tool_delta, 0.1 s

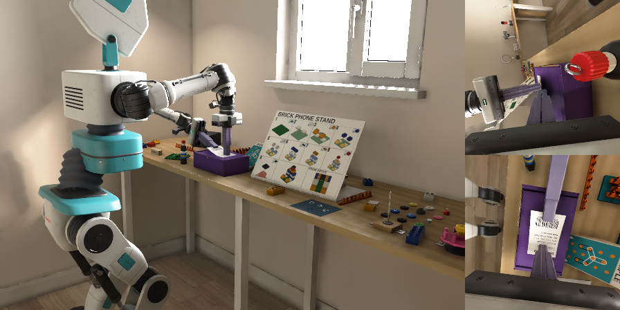R -21 397 1860, 0 100 -1, 77 0 64, 0. L -76 388 1928, 60 34 -72, -22 94 26, 0. Base. Camera 480, 0 21 98, 100 -1 0

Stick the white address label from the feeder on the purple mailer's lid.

R500500508500500500500 L500500500500500500501 B500500500
